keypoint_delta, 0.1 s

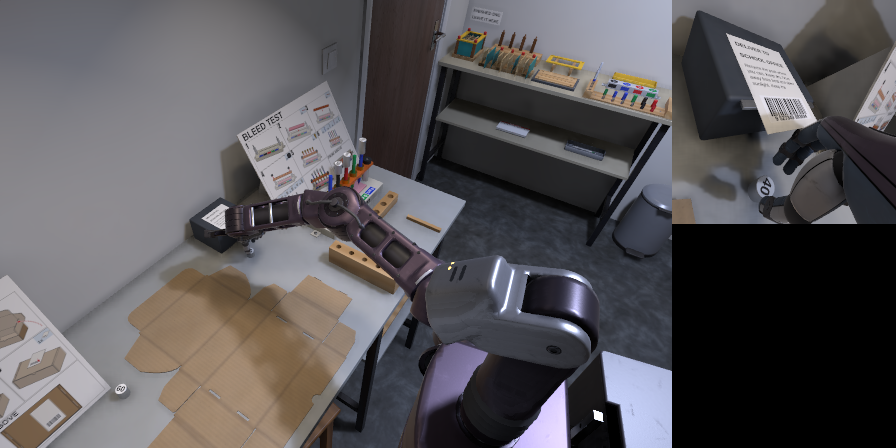R -212 803 764, 0 100 0, -2 0 100, 30, tips 12 18 105, 20 61 105, 5 61 105, -8 34 55, -18 32 50. Base. Camera 843, 2 69 73, 100 -3 0

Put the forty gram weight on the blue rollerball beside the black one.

R499518500500501510501501489t500506500i500495500m500495500r500500500l500500500 B500500500
